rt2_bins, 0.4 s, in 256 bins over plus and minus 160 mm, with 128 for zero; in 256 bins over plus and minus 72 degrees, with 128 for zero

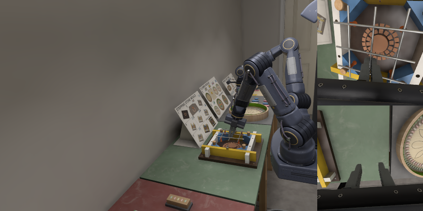R 390 -329 1017, 0 0 -100, 0 -100 0, 36. L 391 26 930, 29 4 -96, -96 0 -29, 3. Base. Camera 100 1275 1564, 49 -82 -30, -87 -48 -13

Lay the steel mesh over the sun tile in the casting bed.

0 128 128 128 128 128 128 172 128 129 99 128 128 127 254 128 128 128
